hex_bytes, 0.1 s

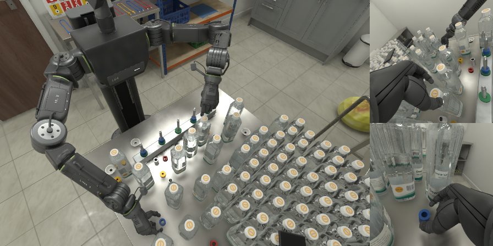R -77 789 84, 57 81 15, 26 0 -97, 23, tips 13 15 104, 13 64 106, 5 37 62, -8 34 55, -18 33 50. L 84 574 467, -14 99 1, 4 0 100, 21, tips 13 -16 105, 13 -63 106, 5 -36 62, -8 -34 55, -18 -33 50. Base. Camera 823, 2 82 57, 100 -3 0

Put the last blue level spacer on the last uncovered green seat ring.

7F27F982A800800800C1E8018258008017D0800800800800800800800800800800800800800800800800BC5800800800800800800800800800800800800800800800800800800
